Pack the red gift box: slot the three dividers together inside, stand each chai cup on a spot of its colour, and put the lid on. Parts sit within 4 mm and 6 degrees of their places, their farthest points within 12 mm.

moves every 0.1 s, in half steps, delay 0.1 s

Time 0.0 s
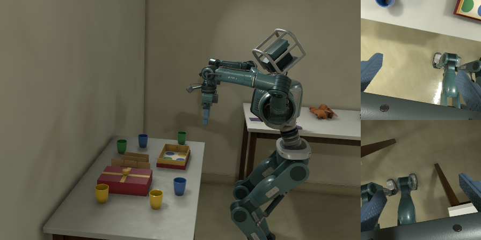C518 R561650837500600500514500599110e624607876 L538629652499600501515499599110e609581627

hold
B501501501
B502505502
B505511504
B508517506
B510522508
B511527509
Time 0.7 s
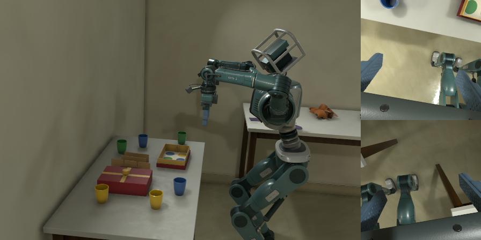C518 R559650834500600500513500599110e621607872 L538629649499600501514500599110e608581623

B513530511
B515533512
B516535513
B516537513
B516538514
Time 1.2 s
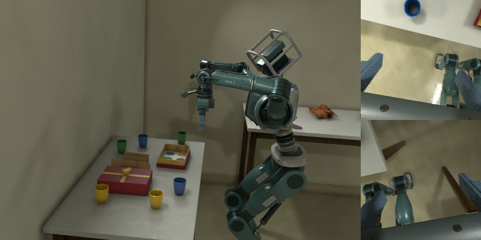C518 R545650814500600500509500600110e606607856 L532629628499600501510499600110e604581606

B517538514
B516536513
B515534512
B514531511
B513528510
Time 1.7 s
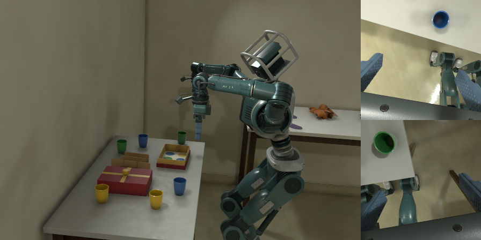C518 R532650792500600500504500600110e590607836 L527629606499600501505499600110e599581586

B511524509
B508519507
B506513505
B503508503
B503503501
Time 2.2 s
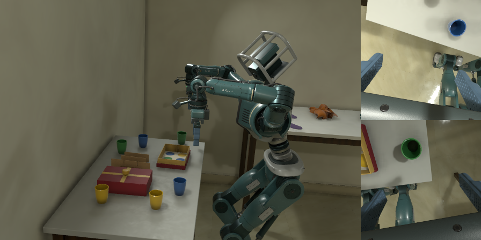C518 R523650776500600500501500600110e580607823 L524629590499600501502499600110e597581574

B511502500
B526502500
B541504500
B552506500
B557507500
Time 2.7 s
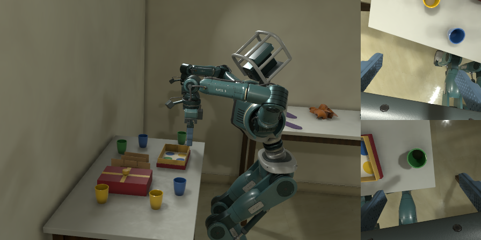C518 R513650774500600500501500600110e570607822 L515629588499600501502499600110e588581572

B555506500
B548505500
B537504501
B521502501
hold
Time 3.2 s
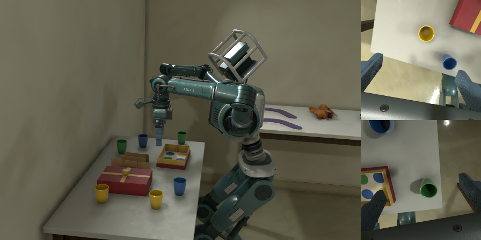C518 R486650771500600500501500600110e544607819 L488629585500600501501499600110e561581570

hold
hold
hold
hold
hold
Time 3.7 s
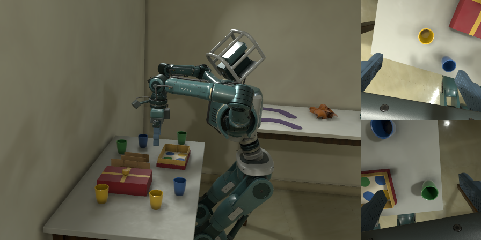C518 R485650771500600500501500600110e542607819 L487629585499600501501499600110e560581570

E499500
E483504
E456512
E427520
E413524
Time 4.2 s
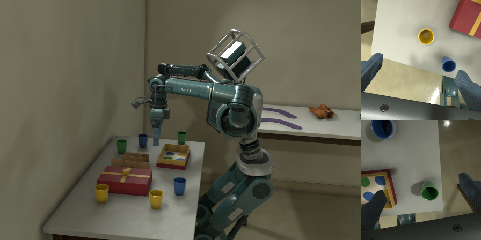C518 R485650771500600500501500600110e542607819 L487629585499600501501499600110e560581570

E421521
E448514
hold
hold
hold
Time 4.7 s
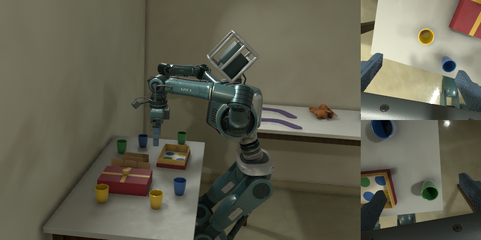C518 R485650771500600500501500600110e542607819 L487629585499600501501499600110e560581570

hold
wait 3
L500504498
L502510496504500500500
L506520494508500500500
L508532494510498500500
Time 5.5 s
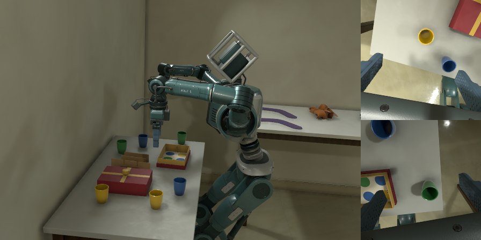C518 R485650771500600500501500600110e542607819 L487631585499600502501498600110e560582569

L510544494512498500500e511530482
L510554494516500500500e513536480
L512562498520500499500e515548476
L510572502524500501500e515562472
L510578510526500501500e513572472
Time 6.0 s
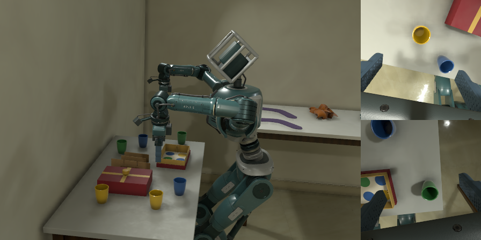C518 R485650771500600500501500600110e542607819 L489642583500599515501485599110e563592564

L507582518526498501500
L501582524528498503500
L493578532528496503500e501596482
L481574539528494505500e494602486
L469568547526492505500
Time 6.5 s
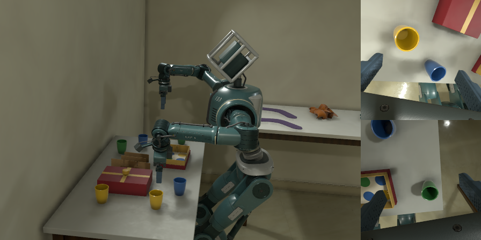C518 R485650771500600500501500600110e542606819 L490663588497592539500461592110e566613557

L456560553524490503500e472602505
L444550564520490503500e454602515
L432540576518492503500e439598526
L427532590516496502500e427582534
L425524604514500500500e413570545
